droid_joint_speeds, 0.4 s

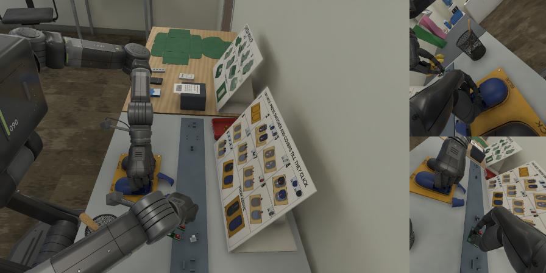R joints 73 55 -70 96 98 -62 -34, 498 -209 879, 0 0 -100, 37 93 0, 1, tips 16 35 124, 16 57 125, 7 45 63, -10 43 56, -22 41 51. L joints 78 29 -92 109 77 -47 -8, 377 -44 824, 3 -3 -100, -4 100 -3, 0, tips 17 -36 106, 19 -55 108, 7 -45 63, -10 -43 56, -22 -41 51. Torso joints 250. Base. Camera 525 -576 1493, 6 76 -65, 100 -2 7

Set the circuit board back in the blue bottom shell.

[0.00, 0.00, 0.00, 0.00, 0.00, 0.00, 0.00, 1.00, 0.000, 0.000, 0.000, 0.000, 0.000, 0.000, 0.000, 0.000, 0.000, 0.000, 0.000, 0.000, 0.000, 0.000, 0.000, -0.02, 0.00, -0.01, -0.01, -0.02, 0.01, -0.01, 1.00, 0.000, 0.000, 0.000, 0.000, 0.000, 0.000, 0.000, 0.000, 0.000, 0.000, 0.000, 0.000, 0.000, 0.000, 0.000, 0.000, 0.000, 0.000, 0.000]
